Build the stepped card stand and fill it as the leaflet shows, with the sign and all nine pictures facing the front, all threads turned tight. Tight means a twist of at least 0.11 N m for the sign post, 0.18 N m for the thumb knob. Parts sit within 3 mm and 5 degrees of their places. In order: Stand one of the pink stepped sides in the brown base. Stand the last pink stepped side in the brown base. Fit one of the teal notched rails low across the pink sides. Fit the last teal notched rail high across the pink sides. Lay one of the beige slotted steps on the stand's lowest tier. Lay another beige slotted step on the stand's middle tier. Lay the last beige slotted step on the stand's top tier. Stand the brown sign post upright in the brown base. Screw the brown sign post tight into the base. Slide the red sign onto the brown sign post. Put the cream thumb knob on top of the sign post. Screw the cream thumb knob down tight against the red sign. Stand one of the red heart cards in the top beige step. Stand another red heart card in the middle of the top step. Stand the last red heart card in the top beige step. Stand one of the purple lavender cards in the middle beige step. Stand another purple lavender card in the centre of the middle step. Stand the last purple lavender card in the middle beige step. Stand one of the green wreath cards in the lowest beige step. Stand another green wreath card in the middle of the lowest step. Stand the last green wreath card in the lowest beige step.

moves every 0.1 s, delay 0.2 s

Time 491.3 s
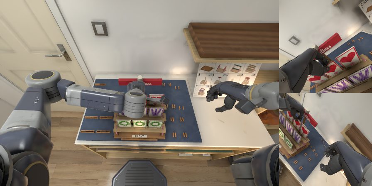C555 R573596311500600499471501596032t515523624i521570626m504570625r488571622l473573609e613597240 L502620337501598521498521402000t515462625i524446626m507446626r490460566l479461560e423573314 E500554

Lt501489496i499506498m500506497r500500497l501499497
hold
Lr500500497l501499498
Li498505498r500499497l500500498
hold
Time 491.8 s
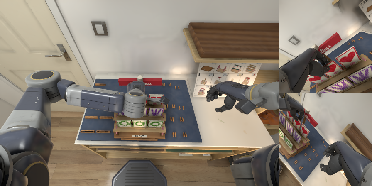C555 R573596311500600499471501596032t515523624i521570626m504570625r488571622l473573609e613597239 L502620337500598521498521402000t515460624i524446625m506446625r490460561l479460555e423573314 E500554

Lr500499497l500500498
hold
hold
Lr500499499l500499499
hold
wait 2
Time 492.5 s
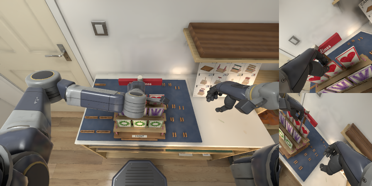C555 R573596311500600499471501596032t515523624i521570626m504570625r488571622l473573609e613597239 L502620337500598521498521402000t515460624i523446625m507446625r490458556l478459551e423573314 E500554

L499499499
L498499499
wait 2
L499499499
hold
Lt501492497i499504498m499504498r500499500
Lt500497499i500501499m500501499
Lt500501500i500499500m500499500r500501500
Lt500502500i500498500m500498500r500501500
Lt500503500i500497500m500497500
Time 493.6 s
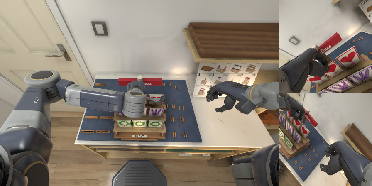C555 R573596311500600499471501596032t515523624i521570626m504570625r488571622l473573609e613597239 L501619337500598521498521402000t515460624i523446625m506446625r490457556l478459551e423573314 E500554

Lt500504500i500496500m500496500
Lt500504500i500496500m500496500r500500503l500500503
Lt500503500i500497500m500497500r500501504l500501503
Lr500501507l501502506
hold
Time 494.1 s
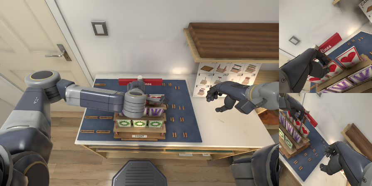C555 R573596311500600499471501596032t515523624i521570626m504570625r488571622l473573609e613597239 L501619337500598521498521402009t515465624i523441625m506441625r490458557l478459552e423573314 E500554

Lt500501500r500500504l500500503
Ll500500502
Lr500500502
hold
hold
L499495499
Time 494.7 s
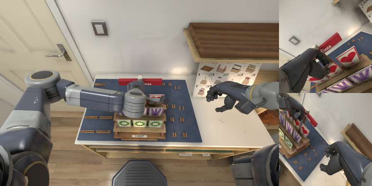C555 R573596311500600499471501596032t515523624i521570626m504570625r488571622l473573609e613597239 L501619337501598521498521402013t515467624i523439625m506439625r490459565l479461559e423573314 E500554

L499489498t500505500i500495500m500495500
L499481496t500507500i500493500m500493500e501491503
L499476492e502488504
L497479479e505494503
L496490467e508500503
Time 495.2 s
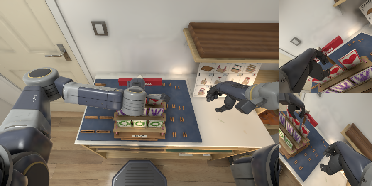C555 R573596311500600499471501596032t515523624i521570626m504570625r488571622l473573609e613597239 L501613336501598521498521402023t515472624i523434625m506434625r490459566l479461559e423571315 E500554

L498511468e510509501
L500530476e509517498
L501535488e505516497
L500531497e500511497
L500524501
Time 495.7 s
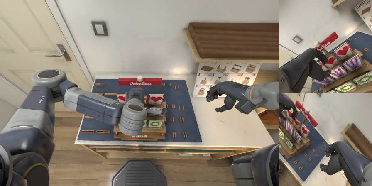C555 R573596311500600499471501596032t515523624i521570626m504570625r488571622l473573609e613597240 L501618323501598521498521402026t515474624i524433625m506432625r490459566l479461559e427573316 E500554

L499518502
L499513502
L499510501
L499505500
hold
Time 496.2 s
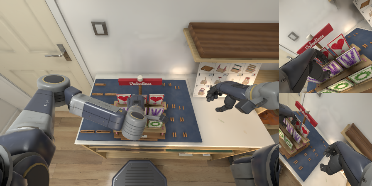C555 R573596311500600499471501596032t515523624i521570626m504570625r488571622l473573609e613597240 L501629324500598521498521402026t515474624i524432625m506432625r490459566l479461559e427578314 E500554

hold
Lt500496500i500503500m500504500
Lt500495500i500504500m500505500
Lt500495500i500504500m500505500
Lt500496500i500504500m500505500
Lt500497500i500504500m500505500
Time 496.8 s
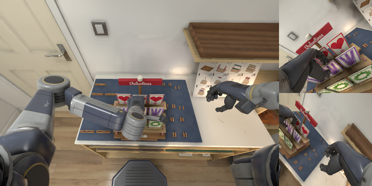C555 R573596311500600499471501596032t515523624i521570626m504570625r488571622l473573609e613597240 L501630324500598521498521402021t515471624i524435625m506436625r490459566l479461559e427578313 E500554

Lt500496500i500504500m500505500
Lt500496500i500504500m500505500
Lt500496500i500504500m500505500
Lt500496500i500505500m500505500
Lt500496500i500505500m500505500
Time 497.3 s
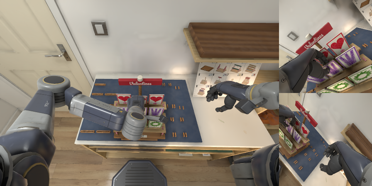C555 R573596311500600499471501596032t515523624i521570626m504570625r488571622l473573609e613597240 L501630324500598521498521402008t515465624i524441625m506443625r490459566l479461559e427578313 E500554

Lt500499500i500505500m500501500
Lt500498499i500500499m500502498
Lt501493498i499501499m499504498r500500499l500500499
Lt501489496i499503498m499506497r500500497l501500497
Lt501488496
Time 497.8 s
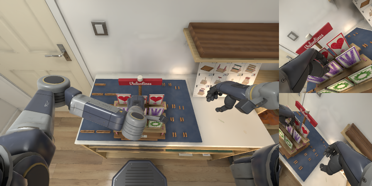C555 R573596311500600499471501596032t515523624i521570626m504570625r488571622l473573609e613597240 L501630324500598521498521402001t515463625i524447625m507447626r490459566l479461559e427578314 E500554

Li499504499m500507497r500500497l501499497
Lt501490497r500500497
Ll500500498
Lr499500497l500500498
hold
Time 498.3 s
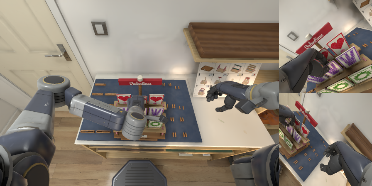C555 R573596311500600499471501596032t515523624i521570626m504570625r488571622l473573609e613597240 L501630324500598521498521402000t515461624i523447625m507448626r491459561l479460555e427578314 E500554

Lr500499497l500499498
hold
hold
Lr500499498l500499499
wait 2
Lt500495498i500502499m499503498
Lt499500500i500501500m500501500r500500501
Lt500501500i500498500m500498500
Lt500502500i500497500m500497500
Lt500503500i500496500m500496500
Lt500505500i500495500m500493500r500501502l500501502
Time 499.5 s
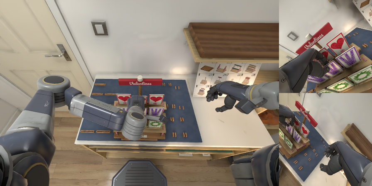C555 R573596311500600499471501596032t515523624i521570626m504570625r488571622l473573609e613597240 L501630324501598521498521402001t515463624i523446625m507447626r490458557l478458551e427578314 E500554

Lt500503500i500496500r500503503l500502503
Li500497500r500501506l500502506
hold
Lm499500499r500500503
Lr500500502l501500502
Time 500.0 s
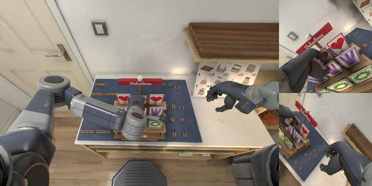C555 R573596311500600499471501596032t515523624i521570626m504570625r488571622l473573609e613597240 L501630324500598521498521402012t515467624i523440625m507439626r491460561l478460555e427578313 E500554

Lr500500502
hold
Lr500500501l500500501
hold
L499497499
L499492498
L499483498t500509500i500491500m500491500
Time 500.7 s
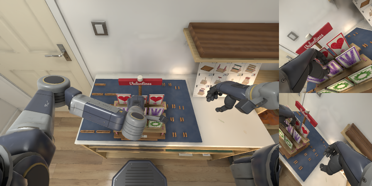C555 R573596311500600499471501596032t515523624i521570626m504570625r488571622l473573609e613597240 L501630324500598521498521402013t515467624i523439625m506439625r491460565l479461559e427578313 E500554

L498473497t500512500i500488500m500489500e500488504
L491466496499501500500e491483503
L480462495498503500500e476482497
L467467496498504500500e458482488
L455479497497505500500e440481474
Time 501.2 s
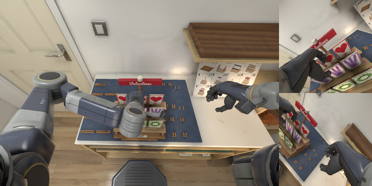C555 R573596311500600499471501596032t515523624i521570626m504570625r488571622l473573609e613597239 L500619323501598521497521402034t515477624i523429625m506429625r491460566l479461560e426574315 E500554

L449490497496507500500e428484456
L447497498495508501500e426485440
L447501498495508501500e433483426
L448504497495507501500e443481417
L448505497495507501500
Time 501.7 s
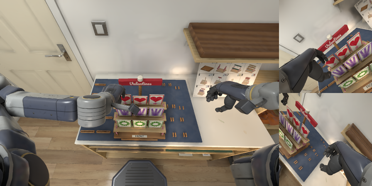C555 R574596311500600499471501596032t515523624i521570626m504570625r488571622l473573609e613597239 L476609322502599514486514402036t515479624i523427625m506428625r491460566l479461560e393564296 E500554

L448505497495507501500
L449505495495507501500
L449506492496506501500
L454508490498505501500e503473443
L462510487499503500500e507479455
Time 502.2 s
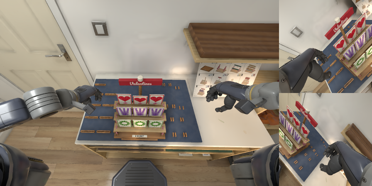C555 R574596311500600499471501596032t515523624i521570626m504570625r488571622l473573609e613597240 L448612320501600504472504404036t515479624i523427625m506428625r491460566l479461560e373552252 E500554

L472509488499502500500
L482506491
L490504494
hold
hold
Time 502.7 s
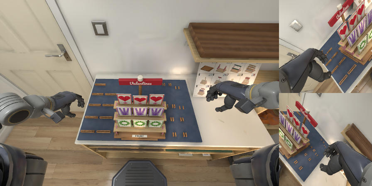C555 R574596311500600499471501596032t515523624i521570626m504570625r488571622l473573609e614597240 L429616315501600501467501406036t515479624i523427625m506428625r491460566l479461560e376542229 E500554

hold
hold
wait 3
L501500498
hold
hold
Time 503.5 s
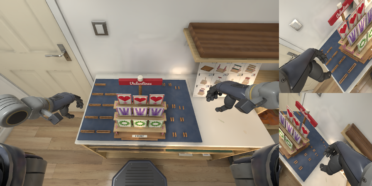C555 R574596311500600499471501596032t515523624i521570626m504570625r488571622l473573609e614597240 L428617314501600501467501406036t515479624i523427625m506428625r491460566l479461560e376542228 E500554

hold
L505498502t500495500i500504500m500504500
L512497505
L522496510501499500500i500504500m500504500
L531495514501497500500t501497500i500501500m500501500
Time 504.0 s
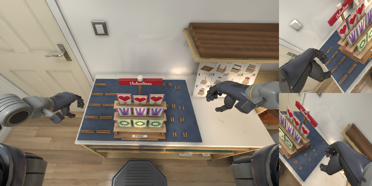C555 R574596311500600499471501596032t515523624i521570626m504570625r488571622l473573609e614597240 L430616315501600501467501406032t515476624i523430625m506430625r491460566l479461560e376543229 E500554

L540492517502496499500t500499500i500501500m500501500
L546489516504495499500t500496499i500501500m500502500
L550487508505493499500t500501500m500500501e508525568
L551486500505492499500t500501500e517520574
L552492496505492499500m500499500e530520581
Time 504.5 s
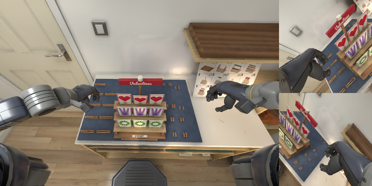C555 R574596311500600499471501596032t515523624i521570626m504570625r488571622l473573609e614597240 L451612323501600505474505404024t515472624i523432625m506433625r491460566l479461560e373554253 E500554

L553500496505492499500e545524584
L553507496505493499500e559525578
L553512497505493499500e568524567
L552515497504493500500e573525553
L549517496504494500500e571523537
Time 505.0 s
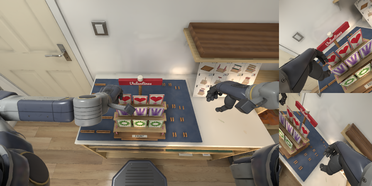C555 R573595311500600499471501596032t515523624i521570626m504570625r488571622l473573609e614597240 L479612322502599515488515402026t515473624i523433625m506432625r491460566l479461560e393566295 E500554

L540522498504495500500e556519522
L529524500503496500500e539516510
L515523502e518512502
L503520503e503507498
L499517502e497505497
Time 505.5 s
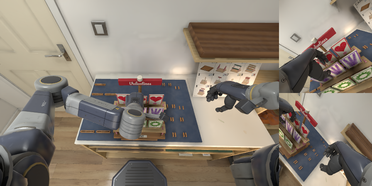C555 R573596311500600499471501596032t515523624i521570626m504570625r488571622l473573609e613597240 L501623322500598521498521402026t515473624i523433625m506432625r491460566l479461560e426578313 E500554

L498512502e498502498
L499506500e498501499
hold
hold
Lt500497500i500503500m500504500
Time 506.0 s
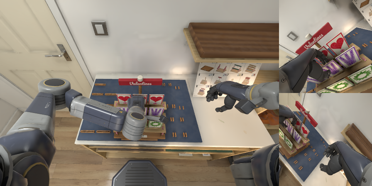C555 R573596311500600499471501596032t515523624i521570626m504570625r488571622l473573609e613597240 L501630324501598521498521402026t515473624i523433625m506432625r491460566l479461560e427581312 E500554

Lt500496500i500504500m500505500
Lt500496500i500504500m500505500
Lt500496500i500504500m500505500
Lt500497500i500504500m500505500
Lt500497500i500504500m500505500
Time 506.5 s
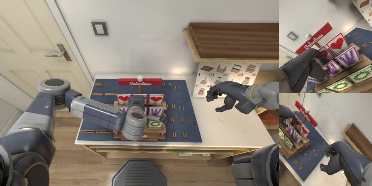C555 R573596311500600499471501596032t515523624i521570626m504570625r488571622l473573609e613597240 L501630324501598521498521402017t515469624i523437625m506438625r491460566l479461560e427581312 E500554

Lt500496500i500504500m500505500
Lt500496500i500505500m500505500
Lt500496500i500505500m500505500
Lt500496500i500505500m500505500
Lt500496500i500505500
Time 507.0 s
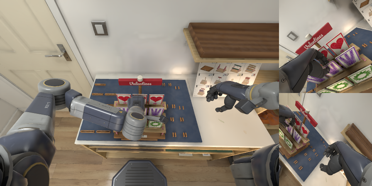C555 R573596311500600499471501596032t515523624i521570626m504570625r488571622l473573609e613597240 L501630324501598521498521402004t515464624i523444625m506446626r491460566l479461560e427581312 E500554

Lt500497499i500501499m500502498
Lt501493497i499502498m500504497r499500498l500500498
Lt501489496i499503498m500505497r500500497l501500497
Lr500500497
Li499504499m499506497r500500497l501499497
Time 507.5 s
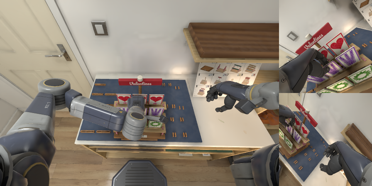C555 R573596311500600499471501596032t515523624i521570626m504570625r488571622l473573609e613597240 L501630324501598521498521402000t515462624i523447625m506448625r490460564l479461558e427581312 E500554

Lr500500497
Lr500500497l500500498
Lr500500497l500500498
hold
Lr500499498l500499498
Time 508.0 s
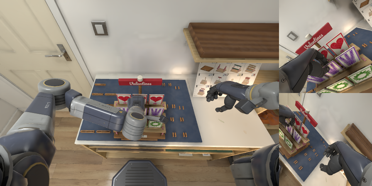C555 R573596311500600499471501596032t515523624i521570626m504570625r488571622l473573609e613597240 L501630324501598521498521402000t515461624i523447625m506448625r490460560l479460554e427581312 E500554

hold
hold
Lr499499499l500499499
hold
hold
Lr500498499
hold
L498499500
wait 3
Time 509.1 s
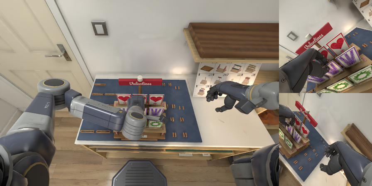C555 R573596311500600499471501596032t515523624i521570626m504570625r488571622l473573609e613597240 L501630324501598521498521402000t515461624i523447625m506448625r490457556l478458551e426581312 E500554

Lt500495498i500502499m500503498
Lt501500500i500501500m500501500
Lt500501500i500498500m500498500
Lt500502500i500497500m500497500
Lt500503500i500496500m500496500
Lt500505500i500494500m500493500r500501502l500501501
Lt500502500r500500504l500500503
Lt500501500m500497500r500501504l500501504
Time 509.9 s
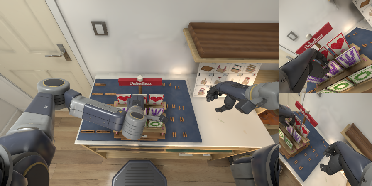C555 R573596311500600499471501596032t515523624i521570626m504570625r488571622l473573609e613597240 L501630324501598521498521402005t515464624i523444625m506444625r490457556l478458551e426581312 E500554

Lr500503504
Lr500502504l501503504
Lr500501505l501502503
Lr500499503l501501503
Lr500500502
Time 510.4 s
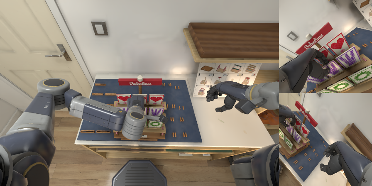C555 R573596311500600499471501596032t515523624i521570626m504570625r488571622l473573609e613597240 L501630324501598521498521402013t515467624i523439625m506439625r490460562l478460556e426581312 E500554

L499497498r500500501
L499492498
L499484498t500509500i500491500m500491500
L498475497t500512500i500488500m500488500
L490468496499502500500e490486502
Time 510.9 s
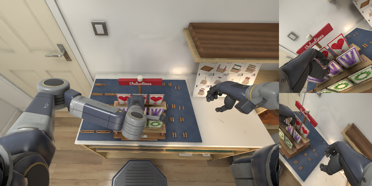C555 R573596311500600499471501596032t515523624i521570626m504570625r488571622l473573609e613597240 L501628324501598521498521402013t515467624i523439625m506439625r490460566l479461559e426581312 E500554

L477466496498503500500m500496500e473480497
L464472497498504500500e454480487
L455483497497505500500e440484473
L449493498496505500500e432484457
L448499498496506501500e432483443
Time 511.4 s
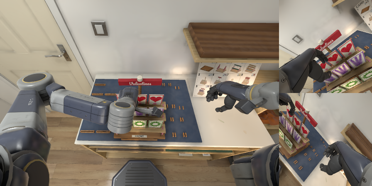C555 R573596311500600499471501596032t515523624i521570626m504570625r488571622l473573609e613597240 L492613323502598519494519402036t515479624i523428625m506428626r490460566l479461559e415573311 E500554

L449503497496506501500e437483431
L449504497496506500500e446478420
L449504496496506501500e458474417
L449504494496506501500e473470418
Re500499501 L450504491496506500500e485464422
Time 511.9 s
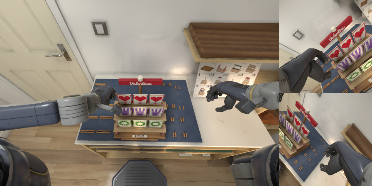C555 R574596311500600499471501596032t515523624i521570626m504570625r488571622l473573609e614597240 L465612322502599511482511402036t515479624i523428625m506428626r490460566l479461559e381563278 E500554

L451504489496506501500e496458431
L455505487497506501500e506456446
L462505489497505501500e509459464
L471504492498504501500e509471478
L482503494499503500500e506487486
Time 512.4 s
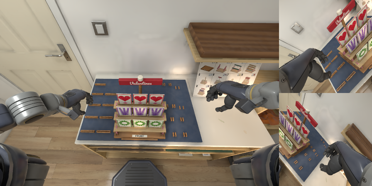C555 R574595311500600499471501596032t515523624i521570626m504570625r488571622l473573609e614597240 L438615317501600503471503404036t515479624i523428625m506428626r490460566l479461559e374542239 E500554

L490502496499501500500e503496493
Le501500498
hold
hold
hold
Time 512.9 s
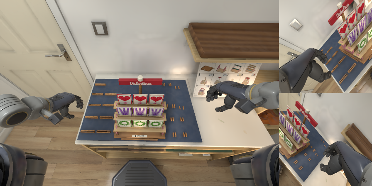C555 R574595311500600499471501596032t515523624i521570626m504570625r488571622l473573609e614597240 L428617314501600501467501405036t515479624i523428625m506428626r490460566l479461559e377534231 E500554

hold
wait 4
L506498500t500495500i500504500m500505500
L513497502501499500500
L523495506502498499500i500504500
L532493509502496499500t500497500i500501500m500502499
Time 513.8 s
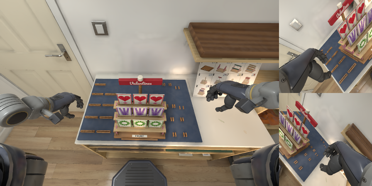C555 R574595311500600499471501596032t515523624i521570626m504570625r488571622l473573609e614597240 L429616314500600501467501405034t515478624i523429625m506429626r490460566l479461559e377535232 E500554

L542491511503494499500t500499500i500501500m500501500
L548490512505493499500t500498500i500501500m500502500
L550489511505493499500t500501500i500499500m500499500e507534574
L551489509505493499500t500501500i501500500m500499500e520526584
L552490509505492499500e534522589
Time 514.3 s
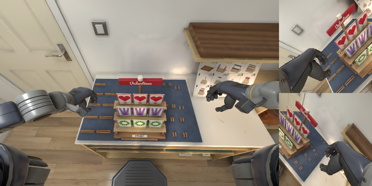C555 R574595311500600499471501596032t515523624i521570626m504570625r488571622l473573609e614597240 L449613320502600506475506403025t515473624i523432625m506434625r490460566l479461559e373552252 E500554

L552492510505493499500i500501500e548517585
L552494511504494500500e559510577
L551496512504494500500e565509564
L551498513504494500500e565508551
L549502514504495500500e560506538
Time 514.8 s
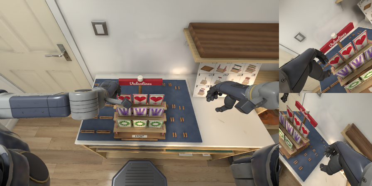C555 R574596311500600499471501596032t515523624i521570626m504570625r488571622l473573609e613597240 L477608327502599515489515402026t515474624i524433625m506433625r490460566l479461559e394562297 E500554

L540510514503496500500e548506524
L529516512502497500500
L514519508
L503519504501500499500
L498516502
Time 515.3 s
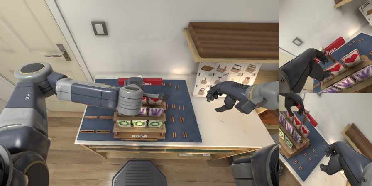C555 R573596311500600499471501596032t515523624i521570626m504570625r488571622l473573609e613597240 L500611335500598520498520402026t515474624i524433625m506433625r490460566l479461559e423567315 E500554

L499512501
L499506501
hold
hold
Lt500497500i500503500m500504500
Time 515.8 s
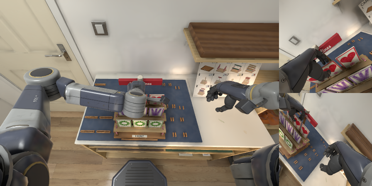C555 R573595311500600499471501596032t515523624i521570626m504570625r488571622l473573609e613597240 L502619337501598521498521402026t515474624i524433625m506433625r490460566l479461559e424571315 E500554

Lt500496500i500504500m500505500
Lt500496500i500504500m500505500
Lt500496500i500504500m500505500
Lt500497500i500504500m500505500
Lt500497500i500505500m500505500
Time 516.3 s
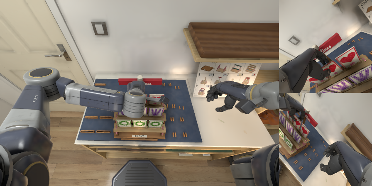C555 R573595311500600499471501596032t515523624i521570626m504570625r488571622l473573609e613597240 L502619337501598521498521402019t515470624i524436625m506437625r490460566l479461559e423571315 E500554

Lt500496500i500505500m500505500
Li500505500m500505500
Lt500496500i500505500m500505500
Lt499496500i500505500m500504500
Lt499496500i500505500
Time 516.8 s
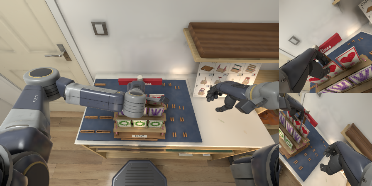C555 R573595311500600499471501596032t515523624i521570626m504570625r488571622l473573609e613597240 L502619337501598521498521402006t516465624i524444625m506445626r490460566l479461559e423571315 E500554

Lt500498499i500501499m500502498
Lt501494497i499502498m500504497r500500499l500499499
Lt501489496i498503498m499505497r500500497l501500497
Ll501500497
Li499504499r500500497l501500497
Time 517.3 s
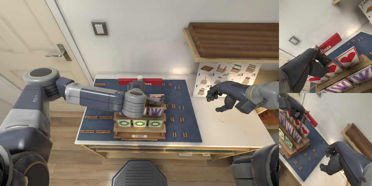C555 R573595311500600499471501596032t515523624i521570626m504570625r488571622l473573609e613597240 L502619337501598521498521402000t515463624i524448625m506448625r490460565l479461559e423571315 E500554

Lm500506497r500500497
Lr500500497l500500498
Lr500500497l500500498
hold
Lr500499497l500499498
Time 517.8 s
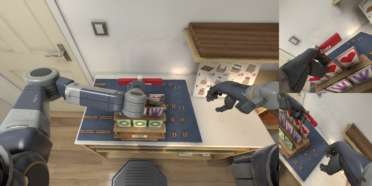C555 R573595311500600499471501596032t515523624i521570626m504570625r488571622l473573609e613597240 L502619337501598521498521402000t515462624i523448625m506448625r490460561l479461555e423571315 E500554

hold
hold
Lr499499499l500499499
hold
hold
Lr500498499l500499500
hold
hold
L498499499
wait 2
